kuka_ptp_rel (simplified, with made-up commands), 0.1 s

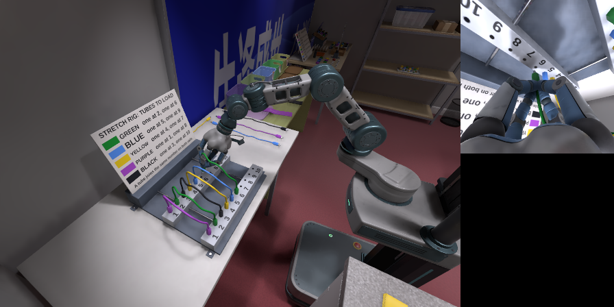R joints 30 -52 40 74 -12 37 -54, 728 193 929, 35 32 -88, 1 94 34, 1, tips 0 -9 157, 9 0 157, 0 11 159, -13 0 159. Torso joints 560. Base. Camera 384 711 1515, 31 -69 -66, -91 -42 1

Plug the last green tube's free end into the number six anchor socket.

PTP_REL {A1 -0.05, A2 0.05, A3 0.08, A4 -0.02, A5 0.02, A6 -0.08, A7 -0.03}
GRIP(0.0)
